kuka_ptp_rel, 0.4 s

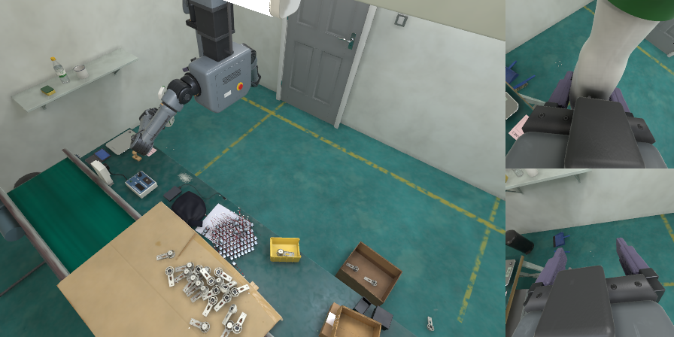R joints 12 32 -17 113 -19 -55 48, 609 -232 350, 85 8 -52, 10 -100 0, 94. L joints 4 56 -35 119 -30 -14 46, 427 145 237, 47 -66 -59, -81 -58 0, 60. Torso joints 554. Base. Camera -1040 913 1502, 42 -48 -77, -75 -66 0

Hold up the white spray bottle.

R: PTP_REL {A1 -0.05, A2 0.01, A3 -0.02, A4 0.04, A5 0.05, A6 -0.01, A7 -0.01}
L: PTP_REL {A1 7.40, A2 -16.35, A3 -4.27, A4 -6.20, A5 3.77, A6 -17.51, A7 -0.34}
L: GRIP(49.8)
